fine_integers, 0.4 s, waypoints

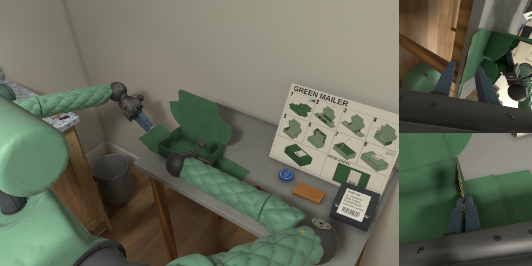R 748 117 35, 82 -1 -57, -1 -100 0, 2. L 770 480 38, -2 -81 -59, -1 -59 81, 34. Base. Camera -44 -540 1007, 58 52 -63, 62 -78 -7
74833,11748,3456,27822,-141,14470,248,77022,48012,3802,21969,-240,-100,3446,0,0,0

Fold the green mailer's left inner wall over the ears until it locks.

74859,11744,3342,27803,-130,14479,0,76997,45283,3105,21796,-232,-105,2846,6,-1,-2
